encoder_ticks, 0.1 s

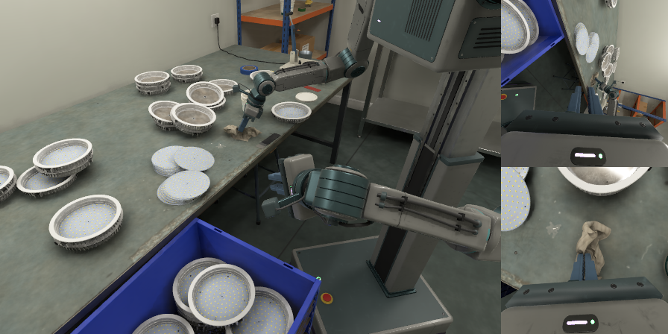R joints -15 30 102 20 -61 -156, 440 -442 795, 41 -10 -91, -26 -97 0, 2. L joints -3 22 115 75 -80 -151, 463 171 1003, 24 -83 -51, 10 -50 86, 12. Torso joints 880. Camera 607 657 1412, -15 -79 -59, -98 19 -1
1875,2392,3206,2270,1349,269,2,2018,2300,3360,2906,1136,331,12,880

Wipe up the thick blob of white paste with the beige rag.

1869,2406,3222,2275,1341,281,4,2018,2300,3360,2906,1135,331,12,880
